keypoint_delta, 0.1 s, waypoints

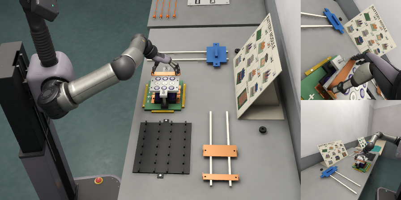R -42 1154 1469, 0 100 -3, 100 0 -1, 81, tips 19 -14 101, 17 88 104, 4 100 102, -11 89 102. Base. Camera 1263, -6 67 74, 100 9 0

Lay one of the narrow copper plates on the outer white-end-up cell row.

R500500500t501496499m500487504 B500499500
